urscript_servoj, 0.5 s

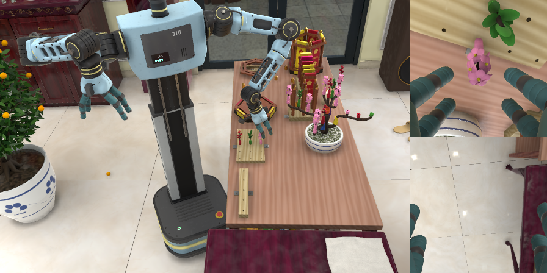R joints 130 56 -107 95 113 -105 -23, 455 -287 569, 0 0 -100, 47 88 0, 112, tips 19 -66 131, 19 66 131, -19 66 131, -19 -66 131. L joints 57 74 -122 123 29 -64 73, 224 357 98, 2 29 -96, -100 9 0, 49, tips 18 33 131, 19 -32 131, -19 -33 131, -19 33 131. Torso joints 868. Base. Camera 1421 -239 1197, -74 19 -64, 33 94 -9
servoj([2.2738, 0.9809, -1.8713, 1.6607, 1.9801, -1.8275, -0.4022]) # right
rq_move(0) # right
set_thumb([0.019, -0.066, 0.131]) # right
set_index([0.019, 0.066, 0.131]) # right
set_middle([-0.019, 0.066, 0.131]) # right
set_ring([-0.019, -0.066, 0.131]) # right
servoj([0.9941, 1.2868, -2.1365, 2.1456, 0.4979, -1.1255, 1.2766]) # left
rq_move(143) # left
set_thumb([0.018, 0.033, 0.131]) # left
set_index([0.019, -0.032, 0.131]) # left
set_middle([-0.019, -0.033, 0.131]) # left
set_ring([-0.019, 0.033, 0.131]) # left
set_torso([0.868])
set_base([0.000, 0.000, 0.0000])

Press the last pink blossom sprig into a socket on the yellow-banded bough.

servoj([0.9329, 1.1964, -2.1372, 2.0326, 0.4661, -1.0764, 1.3335]) # left
rq_move(170) # left
set_thumb([0.018, 0.026, 0.131]) # left
set_index([0.019, -0.026, 0.131]) # left
set_middle([-0.019, -0.026, 0.131]) # left
set_ring([-0.019, 0.026, 0.131]) # left
set_base([0.000, 0.000, 0.0001])
